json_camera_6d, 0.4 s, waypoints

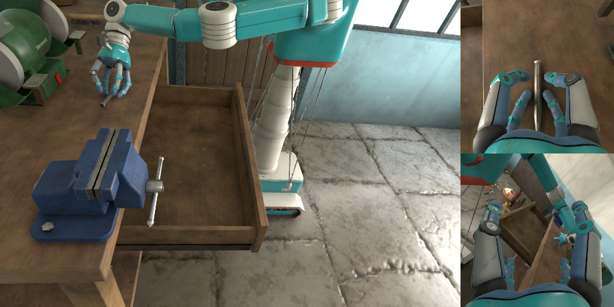R -100 -613 1025, 27 80 -54, -95 12 -30, 126, tips 0 -73 123, 72 0 123, 0 72 123, -72 0 123. L -334 -172 766, -15 99 -2, -70 -12 -70, 34, tips 0 24 123, 24 0 123, 0 -23 123, -23 0 123. Camera 609, 12 -73 -67
{"right": {"position": [-0.100, -0.613, 1.025], "rotation": [0.175, -0.592, -0.787, -0.947, 0.117, -0.299], "gripper": 0.126, "thumb": [0.000, -0.073, 0.123], "index": [0.072, 0.000, 0.123], "middle": [0.000, 0.072, 0.123], "ring": [-0.072, 0.000, 0.123]}, "left": {"position": [-0.334, -0.172, 0.766], "rotation": [0.699, 0.088, -0.710, -0.699, -0.122, -0.704], "gripper": 0.034, "thumb": [0.000, 0.024, 0.123], "index": [0.024, 0.000, 0.123], "middle": [0.000, -0.023, 0.123], "ring": [-0.023, 0.000, 0.123]}}

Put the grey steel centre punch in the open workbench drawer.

{"right": {"position": [-0.101, -0.612, 1.025], "rotation": [0.176, -0.592, -0.787, -0.947, 0.117, -0.299], "gripper": 0.126, "thumb": [0.000, -0.073, 0.123], "index": [0.072, 0.000, 0.123], "middle": [0.000, 0.072, 0.123], "ring": [-0.072, 0.000, 0.123]}, "left": {"position": [-0.334, -0.171, 0.768], "rotation": [0.697, 0.088, -0.711, -0.701, -0.120, -0.702], "gripper": 0.026, "thumb": [0.000, 0.020, 0.123], "index": [0.021, 0.000, 0.122], "middle": [0.000, -0.021, 0.123], "ring": [-0.020, 0.000, 0.123]}}
